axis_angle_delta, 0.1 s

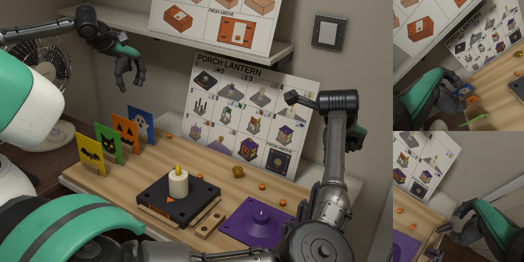R 676 -317 1026, 1 0 -100, 100 -1 1, 40, tips 15 19 124, 24 74 125, 6 74 125, -10 40 66, -22 39 60. L 575 228 1106, 0 1 -100, -100 2 0, 40, tips 15 -19 124, 24 -74 125, 7 -74 125, -10 -41 66, -21 -39 59. Base. Camera -119 -508 1556, 69 51 -52, 59 -81 0

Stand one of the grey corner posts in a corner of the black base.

right position: 0.0 0.0 -0.5; gripper: 3.7; thumb: 0.0 0.3 0.0; index: 0.0 -0.2 0.0; middle: 0.0 -0.2 0.0; ring: 0.0 0.0 0.0; little: 0.0 0.0 0.0
left position: 0.0 0.0 0.0; gripper: 4.0; thumb: 0.0 0.1 0.0; index: 0.0 -0.1 0.0; middle: 0.0 0.0 0.0; ring: 0.0 0.0 0.0; little: 0.0 0.0 0.0
base: 0.0 0.0 0.0
